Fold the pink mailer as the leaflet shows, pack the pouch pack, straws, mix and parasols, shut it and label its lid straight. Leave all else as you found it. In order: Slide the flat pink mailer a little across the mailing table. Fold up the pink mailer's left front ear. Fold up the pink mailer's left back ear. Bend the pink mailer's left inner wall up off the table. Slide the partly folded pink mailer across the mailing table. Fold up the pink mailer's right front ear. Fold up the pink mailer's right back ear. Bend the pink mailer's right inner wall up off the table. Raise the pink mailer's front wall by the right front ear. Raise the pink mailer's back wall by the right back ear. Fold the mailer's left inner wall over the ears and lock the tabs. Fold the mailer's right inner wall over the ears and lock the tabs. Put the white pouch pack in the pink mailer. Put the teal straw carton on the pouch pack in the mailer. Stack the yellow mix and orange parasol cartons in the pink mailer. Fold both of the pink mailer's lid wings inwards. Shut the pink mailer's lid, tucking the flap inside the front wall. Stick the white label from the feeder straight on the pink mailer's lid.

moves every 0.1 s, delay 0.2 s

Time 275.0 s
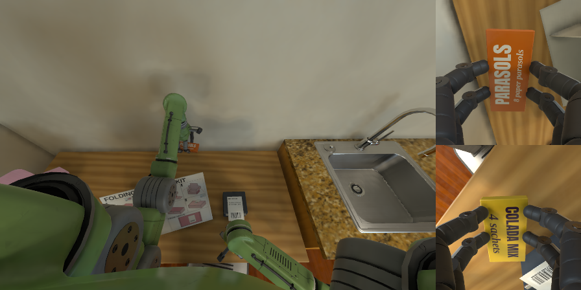C554 R518690260500600500429500570040t519470646i518525646m482526646r482468647e581623215 L461648357500600500486500401044t519531646i518470646m482470646r482531646e457607283

R497479543500514499500
R497485550500516499500
R497487552500516500500
R497488550501515500500
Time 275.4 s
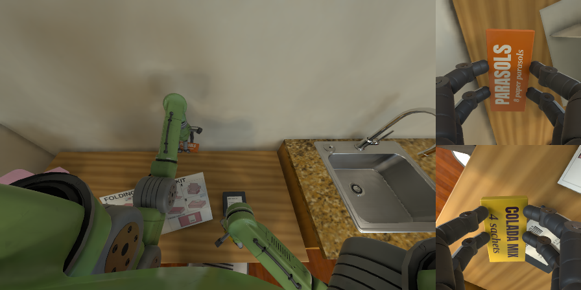C554 R517677274500600500441500581039t519470646i518525646m482525646r482468647e567624219 L461648357500600500486500401044t519531646i518470646m482470646r482531646e457607283

R497488547501514499500
R498489546501513499500
R498489546501513500500
R497488546501513500500
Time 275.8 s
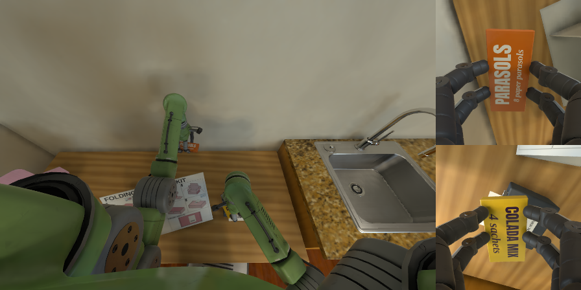C554 R516672295501600499460501592039t519470646i518525646m482525646r482468647e554623233 L461648357500600500486500401044t519531646i518470646m482470646r482531646e457607283

R497488546501513500500
R497489546502513500500
R497490544502513500500
R497490541501513500500
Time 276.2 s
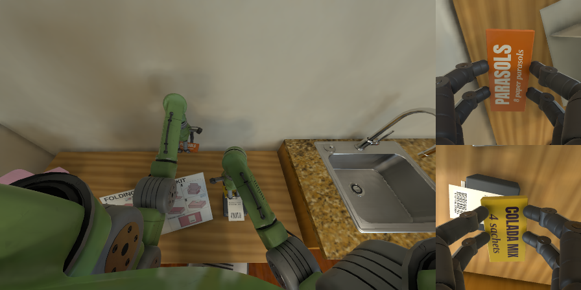C554 R515668316500600499479501598039t519470646i518525646m482525646r482468647e546619250 L461648357500600500486500401044t519531646i518470646m482470646r482531646e457607283

R497490539501512500500
R497490537501511500500
R498491535501512500500
R498492535502512500500
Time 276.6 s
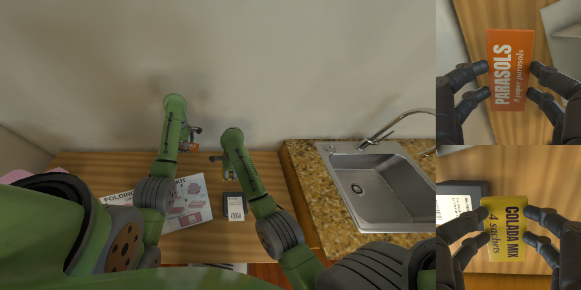C554 R514664334501600499497501600039t519470646i518525646m482525646r482468647e541614265 L461648356500600500486500401044t519531646i518470646m482470646r482531646e457607282

R497492532502511500500
R498495519501506500500
R499498506
hold
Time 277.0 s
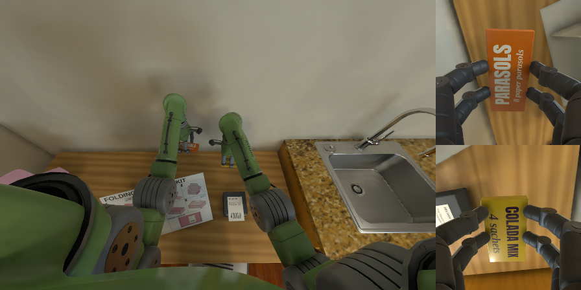C554 R513660348501600499514501599039t519470646i518525646m482525646r482468647e538609277 L461648356500600500486500401044t519531646i518470646m482470646r482531646e457607282

R500499497
hold
hold
R501500499 L502499499
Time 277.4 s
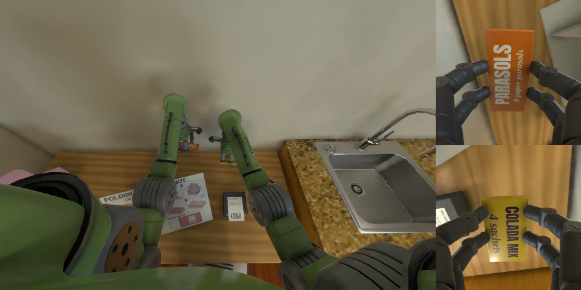C554 R513660349501600500514500599039t519470646i518525646m482525646r482468647e538609277 L461648356500600500486500401044t519531646i518470646m482470646r482531646e457607282

R502501499
hold
L501499498
hold
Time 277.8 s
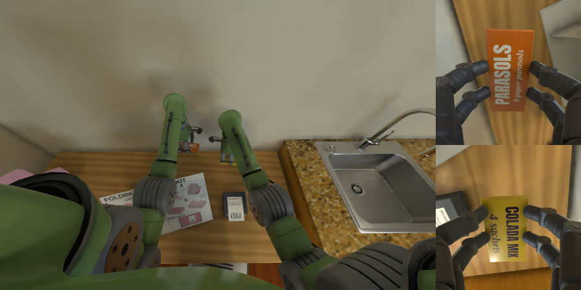C554 R513661349501600500514500599039t519470646i518525646m482525646r482468647e538610276 L462648356500600500486500401044t519531646i518470646m482470646r482531646e457607282

hold
B500502503
R500499499 B499510513
B499520528
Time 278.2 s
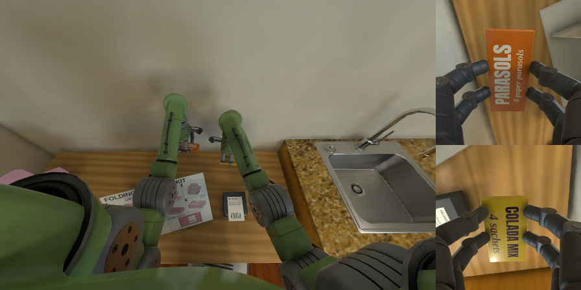C554 R513661349501600500514500599039t519470646i518525646m482525646r482468647e538610277 L462648356500600500486500401044t519531646i518470646m482470646r482531646e457607282

L496500499500500499500 B498531542
B497540554
B495546563
B494551570
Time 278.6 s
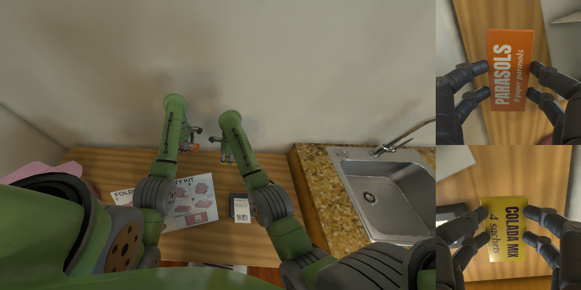C554 R511661349500600500514500599039t519470646i518525646m482525646r482468647e531609278 L460648356499600500486500401044t519531646i518470646m482470646r482531646e450607281

B494553573
B494553572
B494550569
B495545563
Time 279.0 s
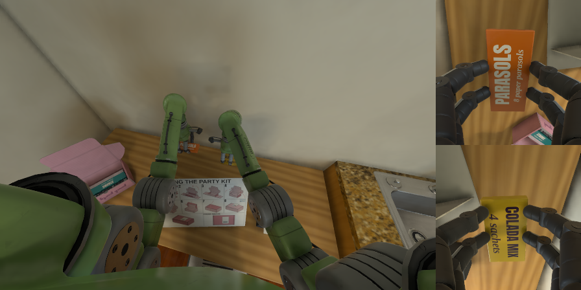C554 R513661348501600500514500599039t519470646i518525646m482525646r482468647e534609276 L462648356500600500486500401044t519531646i518470646m482470646r482531646e453607280

B497538554
B498530542
B498521528
B499510514
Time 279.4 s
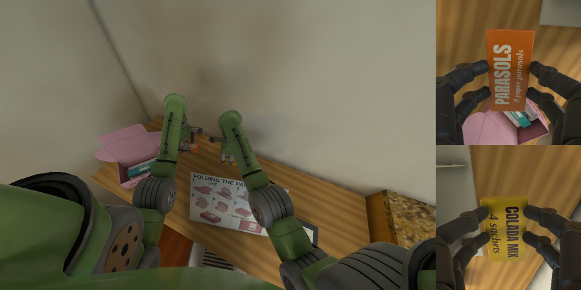C554 R514660348501600500514500599039t519470646i518525646m482525646r482468647e538609277 L463648356501600500486500401044t519531646i518470646m482470646r482531646e457607281

B502507510
B508513522
B513526540
B517536553
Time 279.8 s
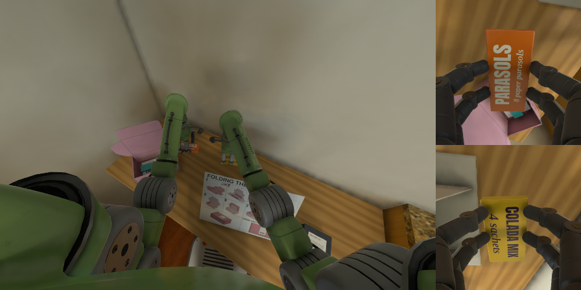C554 R514660349500600500514500599039t519470646i518525646m482525646r482468647e536610279 L463647356500600500486500401044t519531646i518470646m482470646r482531646e455607283

B519540558
B518539557
B514531547
B509520529
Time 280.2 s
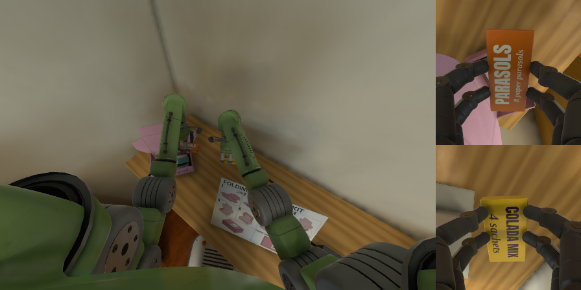C554 R512661349501600500514500599039t519470646i518525646m482525646r482468647e534609278 L461648356500600500486500401044t519531646i518470646m482470646r482531646e453607282

B503507511
hold
B499498500
B501501503
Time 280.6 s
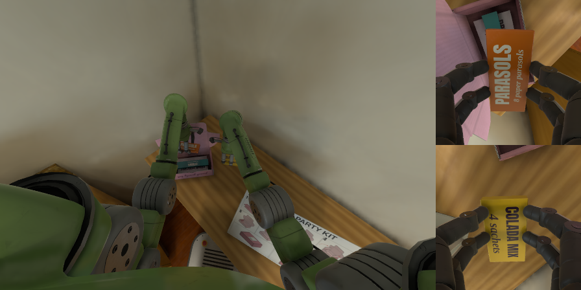C554 R515660348501600500514500599039t519470646i518525646m482525646r482468647e542610274 L464648355501600500486500401044t519531646i518470646m482470646r482531646e461607280

L493503504 B502503505
B503505507
B503506508
B503506508
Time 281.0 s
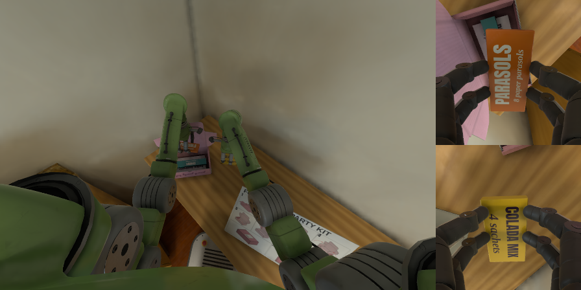C554 R512661349500600500514500599039t519470646i518525646m482525646r482468647e536609278 L461648357500600500486500401044t519531646i518470646m482470646r482531646e455607283

B503506508
B503506510
B504507511
B504508512
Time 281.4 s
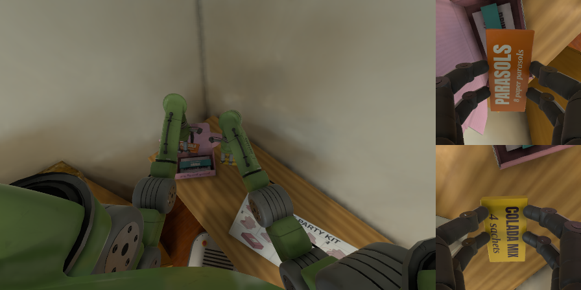C554 R513660349501600500514500599039t519470646i518525646m482525646r482468647e538610277 L462648356500600500486500401044t519531646i518470646m482470646r482531646e457607282

B504508513
B504509513
B505509514
B505509514
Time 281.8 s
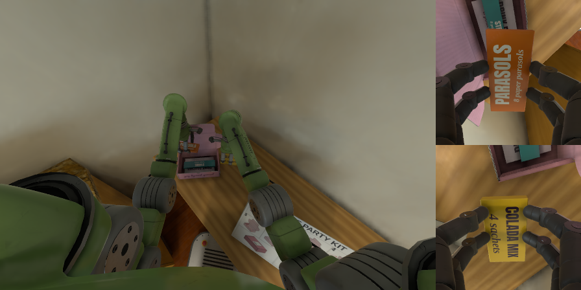C554 R513661349501600500514500599039t519470646i518525646m482525646r482468647e537609277 L462648356500600500486500401044t519531646i518470646m482470646r482531646e456607282

B505509514
B505510514
B505510515
B505510515
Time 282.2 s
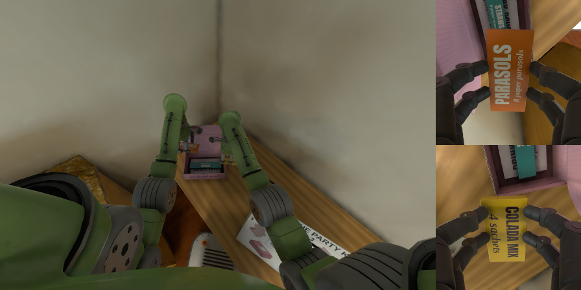C554 R513661349501600500514500599039t519470646i518525646m482525646r482468647e537609277 L462648356500600500486500401044t519531646i518470646m482470646r482531646e456607282

Li500514497 B505509515
B505509514
B504509514
B504509513
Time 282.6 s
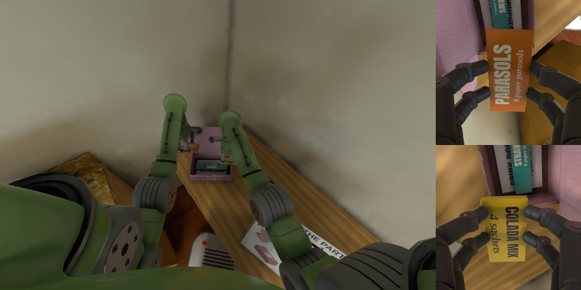C554 R513661349501600500514500599039t519470646i518525646m482525646r482468647e538609277 L462648356500600500486500401044t519531646i518470646m482470646r482531646e457607282

B504508513
B504508512
B504508512
B504507511
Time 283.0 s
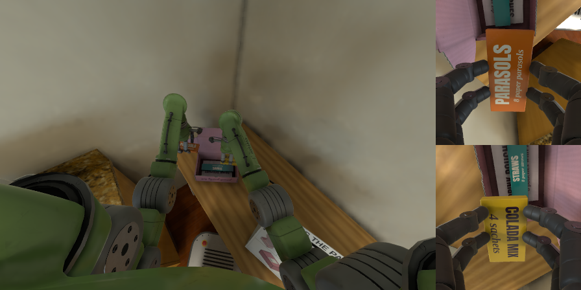C554 R513661349501600500514500599039t519470646i518525646m482525646r482468647e537609277 L462648356500600500486500401044t519531646i518470646m482470646r482531646e456607282

B503506510
B503505508
B503505507
B502504506
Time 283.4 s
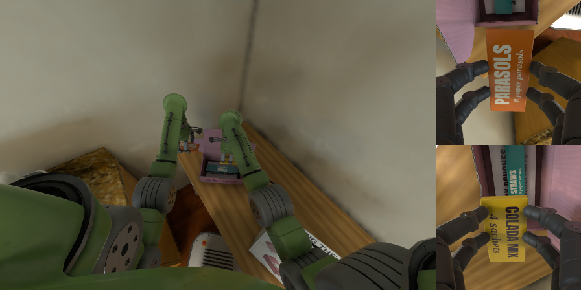C554 R513661349501600500514500599039t519470646i518525646m482525646r482468647e538609276 L462648356500600500486500401044t519531646i518470646m482470646r482531646e457607282

B501503505
B501503504
hold
B501501501
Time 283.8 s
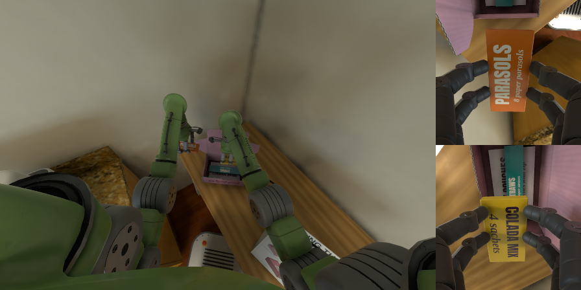C554 R513661349501600500514500599039t519470646i518525646m482525646r482468647e538609276 L462648356500600500486500401044t519531646i518470646m482470646r482531646e457607282

hold
hold
hold
hold
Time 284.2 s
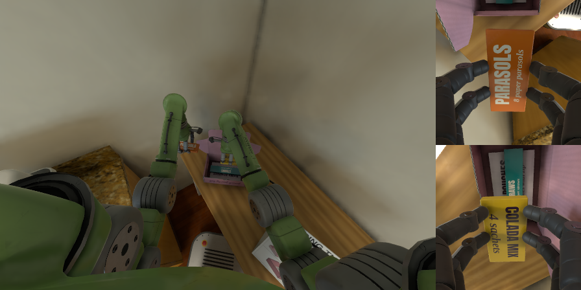C554 R513661349501600500514500599039t519470646i518525646m482525646r482468647e538609276 L462648356500600500486500401044t519531646i518470646m482470646r482531646e457607282

hold
hold
hold
hold
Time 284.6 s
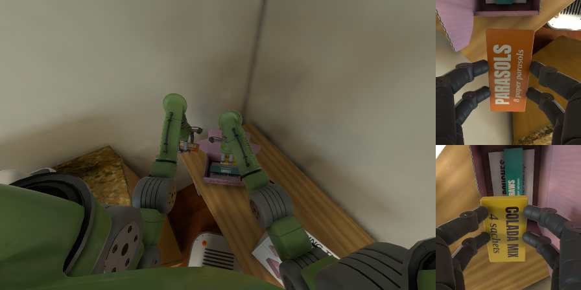C554 R513661349501600500514500599039t519470646i518525646m482525646r482468647e538609276 L462648356500600500486500401044t519531646i518470646m482470646r482531646e457607282

hold
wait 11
R497512501
R494525504500499500500
R493530505
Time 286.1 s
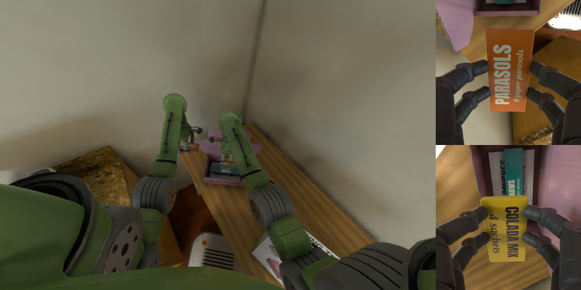C554 R513661349501600500514500599039t519470646i518525646m482525646r482468647e538610277 L462648356500600500486500401044t519531646i518470646m482470646r482531646e457607282

R492529505501499501500
R492529505501499501500
R494530504
R496530503501499500500
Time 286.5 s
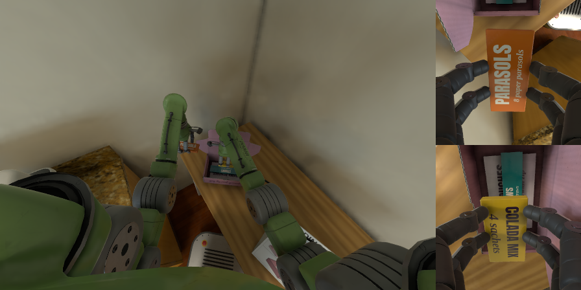C554 R509674351500600500512500599039t519470646i518525646m482525646r482468647e536615279 L462648356500600500486500401044t519531646i518470646m482470646r482531646e457607282

R497530503
R499529502
R500527501
R501523500
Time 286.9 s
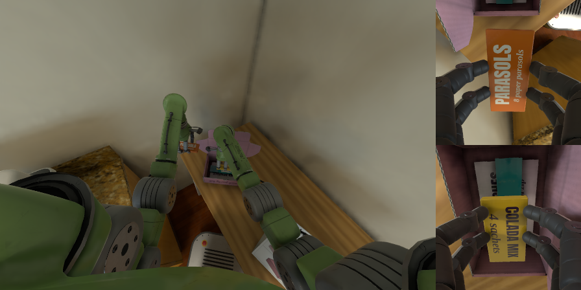C554 R507688353500600500511500599039t519470646i518525646m482525646r482468647e535618282 L462648356500600500486500401044t519531646i518470646m482470646r482531646e457607282

R501518500
R501514499
R500510499
R500505499
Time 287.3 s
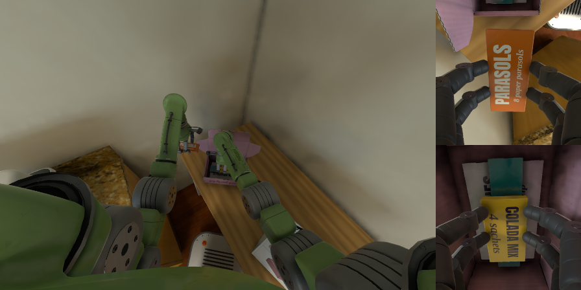C554 R507698354500600500511500599039t519470646i518525646m482525646r482468647e534620283 L462648356500600500486500401044t519531646i518470646m482470646r482531646e457607282

R501501499
hold
hold
hold
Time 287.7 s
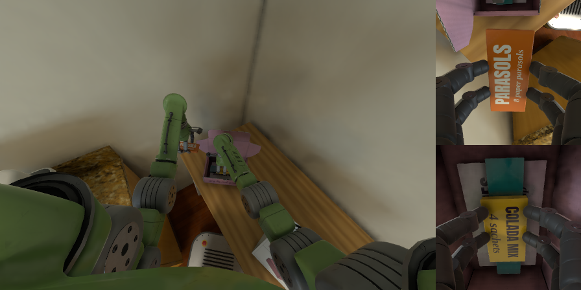C554 R507700354500600500511500599039t519470646i518525646m482525646r482468647e534621283 L462648356500600500486500401044t519531646i518470646m482470646r482531646e457607282

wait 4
Rt500505499i500490497m500489497r500516496
Rt500499500i500500499m500499499r500506498
Rt500492500i500511500m500510500r500496499
Rt500490501i500515501m500514501r500492500
Ri500514501m500515501r500490500
Ri500508500m500508500r500494500
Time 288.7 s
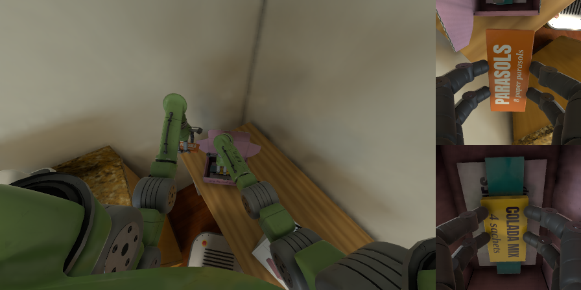C554 R507700354500600500511500599048t519466646i518530646m482529646r482468646e534621283 L462648356500600500486500401044t519531646i518470646m482470646r482531646e457607282

Ri500503500
hold
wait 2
Ri500499500
hold
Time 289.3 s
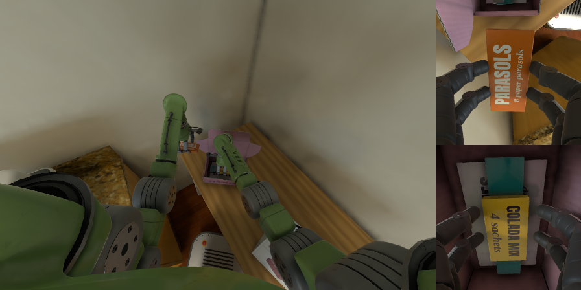C554 R507700354500600500511500599064t519460647i518540647m482540646r482460646e534621283 L462648356500600500486500401044t519531646i518470646m482470646r482531646e457607282

R500497499
R500495499
R501487498
R501476498
R500468497
R500468493
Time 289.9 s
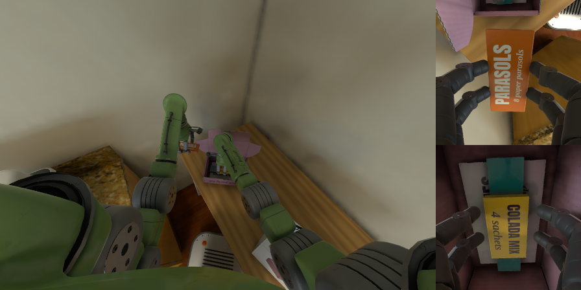C554 R508696354500600500511500599064t519460647i518540647m482540646r482460646e535620282 L462648356500600500486500401044t519531646i518470646m482470646r482531646e457607282

R501464491499498500500e502494494
R502456491499494500500
R504456489500487500500 L505502498500508500500
R508465483500479500500 L513507497500523500500
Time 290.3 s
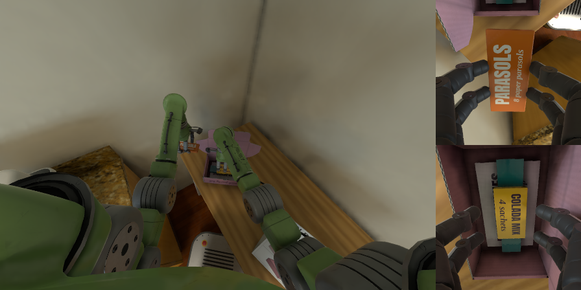C554 R508681352500600500509500600064t519460647i518540647m482540646r482460646e536617279 L462648356500600500486500401044t519531646i518470646m482470646r482531646e457607282

R510473478499475500500 L519510496500534500500
R510477477499474500500 L521511496501538500500
R510479478499473500500 L521512496501538500500
R510480480499473500500e503499494 L521513496500537500500e506507499
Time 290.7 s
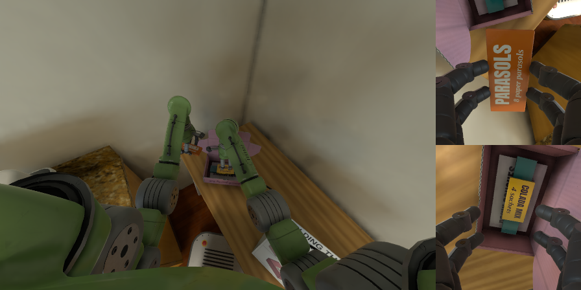C554 R511666344499600501478499598064t519460647i518540647m482540646r482460646e539615271 L467651355500600500451500413044t519531646i518470646m482470646r482531646e459611282

R510481481499473500500e506498489 L521513496500537500500e506506499
R511483482499471500500e506496487 L521513496500537500500
R512487484499468500500 L522513495500537500500
R514490487499466500500 L523513495500538500500
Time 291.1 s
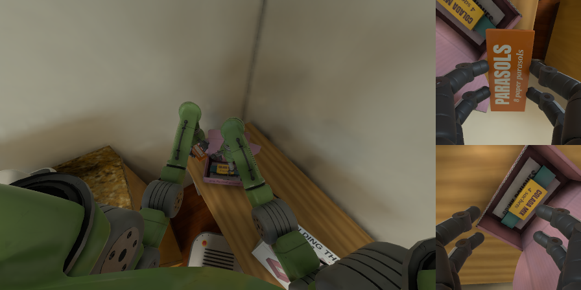C554 R515658336499600501442499581064t519460647i518540647m482540646r482460646e542614265 L476657354500600500412500452044t519531646i518470646m482470646r482531646e462616281

R515493491499465500500 L523513496500538500500
R515497496500465500500 L523514496500537500500
R516500500500465500500e505497499 L523514496500537499500
R517500504500465500500 L523514496500537499500
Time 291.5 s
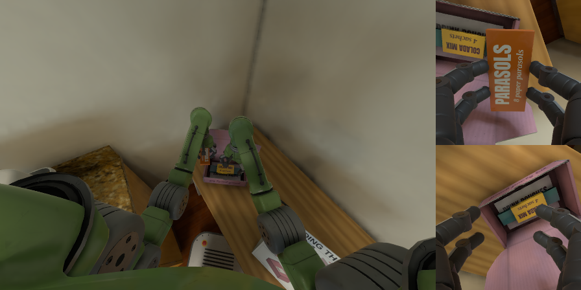C554 R521653332499600500409499542064t519460647i518540647m482540646r482460646e544615262 L486663353500600500400500507044t519531646i518470646m482470646r482531646e465621282

R517499507500465500500 L523514496501538500500
R518500511500465500500e504496509 L522514496501538500500
R519499515500465500500 L522513496500537499500
R521499518500465500500 L521512495500537499500
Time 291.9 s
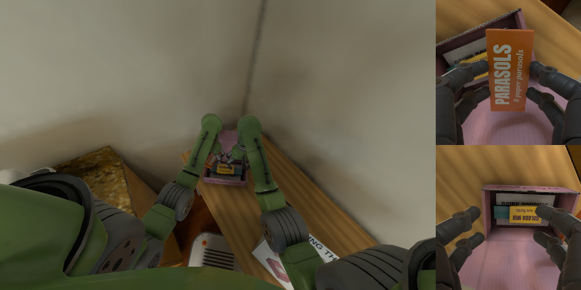C554 R528654335498600499400498491064t519460647i518540647m482540646r482460646e546614264 L496670352500600500420500560044t519531646i518470646m482470646r482531646e468626282

R522499522501465500500e505491519 L520512496500537500500
R523499526501465500500 L519512496500538500500
R524499528501465500500 L520512496500538500500
R524499530501466500500 L519512496501537500500
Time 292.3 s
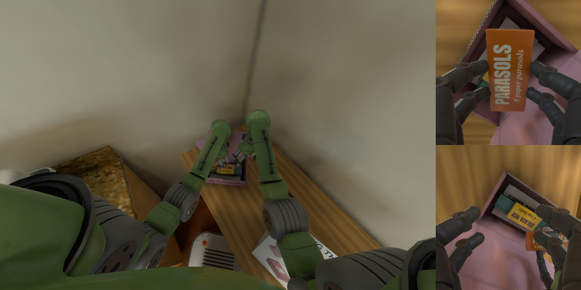C554 R537654344498600498419497442064t519460647i518540647m482540646r482460646e548611272 L505676351500600500464500593044t519531646i518470646m482470646r482531646e472629283

R524498532501468500500 L515508497501529499500
R523498531501470500500 L507503498500514499500
R521498529501472500500
R520498528502473500500
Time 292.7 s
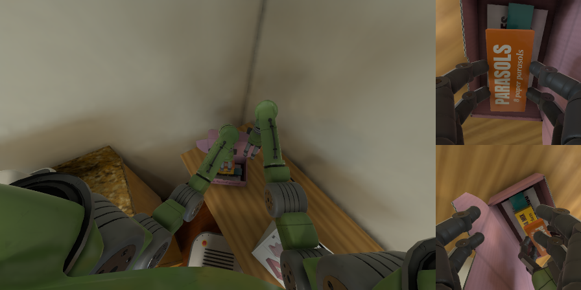C554 R547654357499600497456497410064t519460647i518540647m482540646r482460646e551610286 L512680349500600500510500599044t519531646i518470646m482470646r482531646e474631283

R515498521502480499500
R507498509501491499500
R501498500501498500500
hold
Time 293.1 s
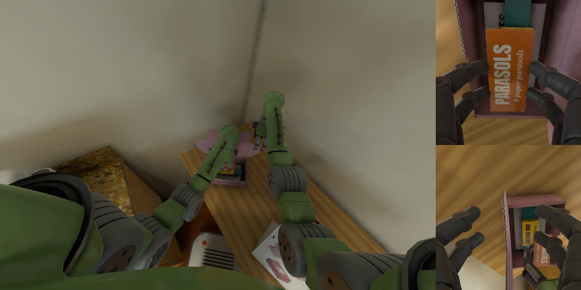C554 R555653368500600497488497401064t519460647i518540647m482540646r482460646e553609294 L512680349500600500511500599044t519531646i518470646m482470646r482531646e474631283

hold
hold
R499500499
R498500500 L498500500
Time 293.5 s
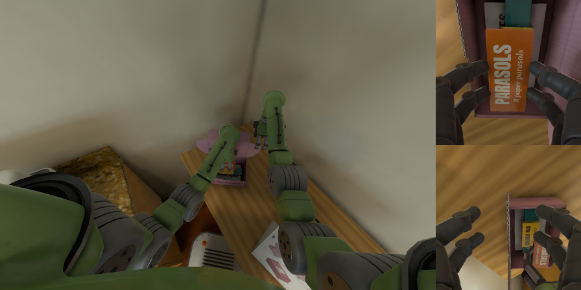C554 R555653368499600498489498401064t519460647i518540647m482540646r482460646e553609294 L512680349500600500511500599044t519531646i518470646m482470646r482531646e474631283

hold
hold
hold
L500516503500501500500
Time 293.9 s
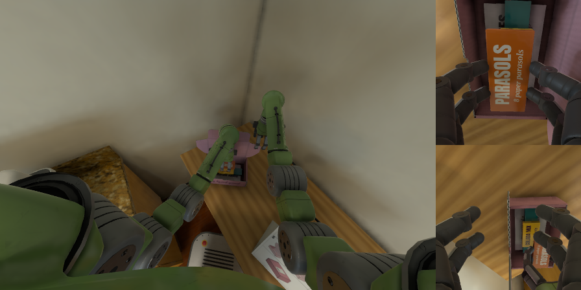C554 R555653368499600498489498401064t519460647i518540647m482540646r482460646e553609294 L512681349500600500511500599044t519531646i518470646m482470646r482531646e474631283

L501532508500502501500
L501536508
L500531504501501500500
L499524501
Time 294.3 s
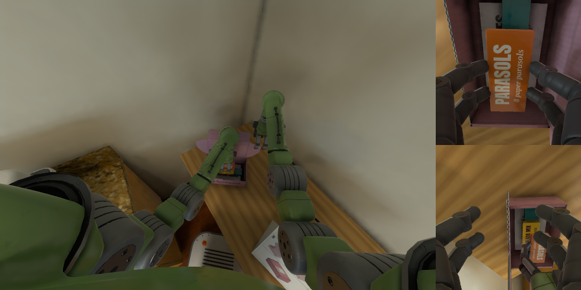C554 R555653368500600498489498401064t519460647i518540647m482540646r482460646e553609294 L512689352499600499512501599044t519531646i518470646m482470646r482531646e475632285

R499499498 L499516499
L500507499
L500502498
hold
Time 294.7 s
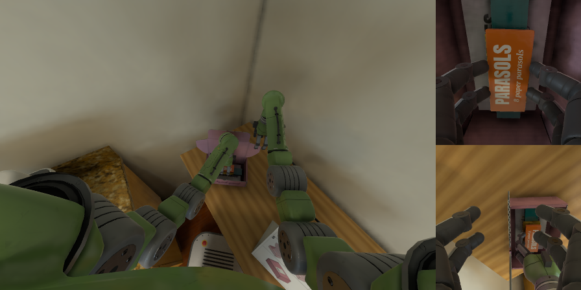C554 R555654368499600498489498401064t519460647i518540647m482540646r482460646e553609294 L512699352499600500513500599044t519531646i518470646m482470646r482531646e474634285

hold
Rt500503500i500497500m500497500r500503500 Lt500493498i500510498m500511498r500488497
Rt500505500i500495500m500495500r500505500 Lt500498499i500503499m500504499r500496499
Rt500505500i500495500 Lt500501500i500499500m500499500r500501500
Rt500505500i500495500m500495500r500505500 Lt500501500i500499500m500499500r500501500
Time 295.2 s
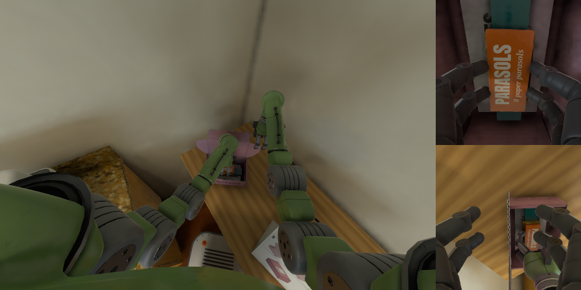C554 R554654368499600498489498401061t519461647i518539647m482539646r482461646e553609294 L512699352499600500513500599045t519531646i518470646m482470646r482531646e474634285

Ri500495500m500496500r500504500 Lt500502500i500499500m500498500r500502500
Rt500507499i500490499m500490499r500510499 Lt500502500i500498500m500498500r500502500
Rt500502500i500498500m500498500r500502500 Lt500506500i500494500m500494500r500506500
Rt500499500i500502500m500501500r500499500 Li500494500m500494500
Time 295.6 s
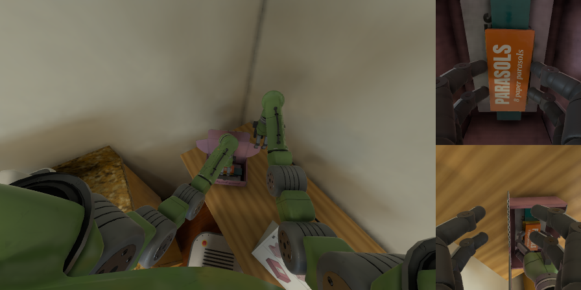C554 R555654368499600498489498401050t519467647i518533647m482534646r482466646e553609294 L512699352499600500513500599049t519533646i518468646m482468646r482533646e474634285

Ri500504500
hold
Ri500501500
hold
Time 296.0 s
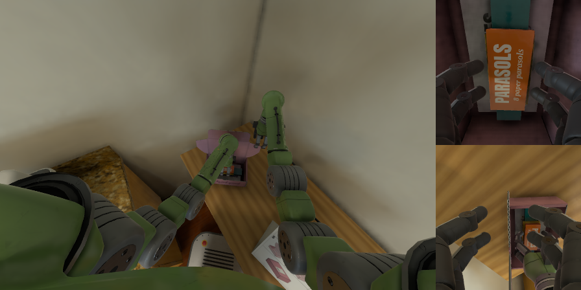C554 R555654368499600498489498401050t519467647i518533646m482533646r482467646e553609294 L512699352499600500513500599060t519539646i518462646m482462646r482538646e474634285

hold
L499497499
L499493499
L500483499
L500474498
L499469496
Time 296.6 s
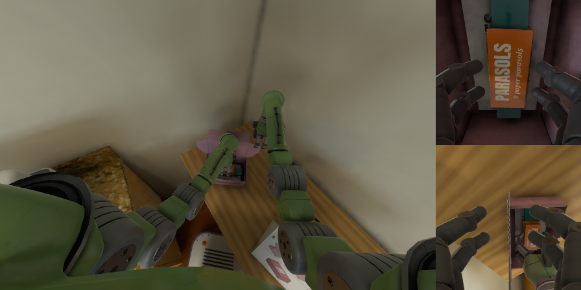C554 R555654368499600498489498401050t519467647i518533646m482533646r482467646e553609294 L512696352500600500513500599060t519539646i518462646m482462646r482538646e474634285

L497468494
L485462496499500500500
L472456500498500500500e492492504
L461458504
